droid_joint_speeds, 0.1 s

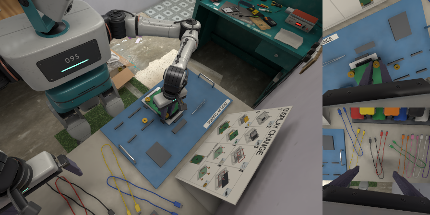R joints 111 46 -88 95 106 -106 51, 460 -241 1059, 0 0 -100, 0 -100 0, 128. L joints 91 50 -85 110 92 -95 52, 430 219 924, 0 0 -100, -14 -99 0, 23. Torso joints 325. Base. Camera 661 -81 1598, -35 39 -85, 65 76 8

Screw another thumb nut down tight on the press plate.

[0.00, -0.01, 0.00, -0.01, 0.00, -0.01, 0.00, 0.00, -0.07, 0.00, 0.10, -0.01, -0.02, -0.05, -2.14, 0.88, -0.003, 0.000, 0.000, 0.00]
